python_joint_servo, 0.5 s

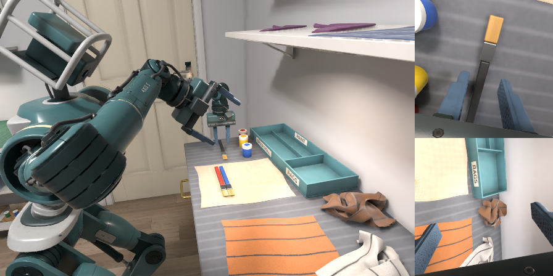R joints 123 53 -90 129 77 -75 -24, 452 -138 271, 74 20 -64, 62 16 77, 110. L joints 93 45 -91 90 93 -90 -47, 509 230 54, 0 -1 -100, -100 4 0, 36. Torso joints 268. Base. Camera 345 -774 498, 9 92 -39, 99 -13 -7
right.servo_j([2.142, 0.932, -1.566, 2.247, 1.349, -1.304, -0.418])
right.gripper.move(0.110)
left.servo_j([1.629, 0.778, -1.597, 1.573, 1.617, -1.579, -0.816])
left.gripper.move(0.036)
torso.move(0.268)
base.move(0.000, 0.000, 0.000)

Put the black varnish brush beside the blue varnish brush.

right.servo_j([2.144, 0.931, -1.565, 2.245, 1.352, -1.306, -0.419])
left.servo_j([1.587, 0.820, -1.649, 1.567, 1.579, -1.501, -0.866])
torso.move(0.267)
